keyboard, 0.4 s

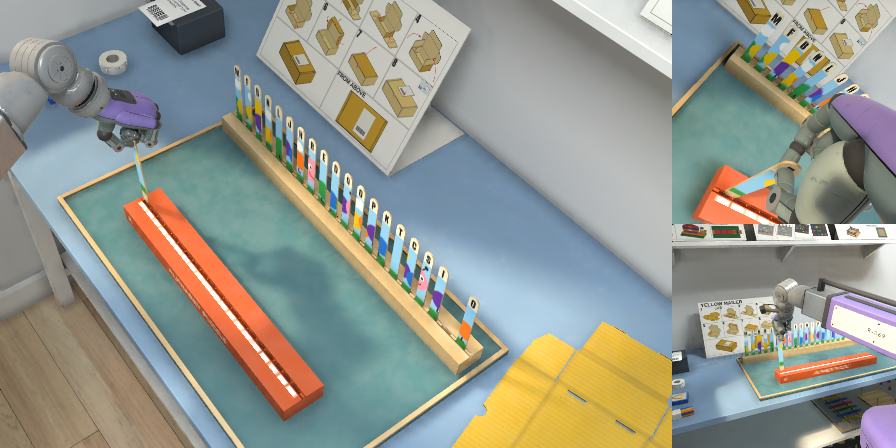R -277 931 921, -3 100 -7, 85 6 52, 0, tips 18 40 103, 20 51 102, 7 33 70, -8 29 65, -17 31 56. Base. Camera 1101, 3 77 64, 100 -4 0

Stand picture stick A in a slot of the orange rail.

> d1 f8 s2 i1 j1
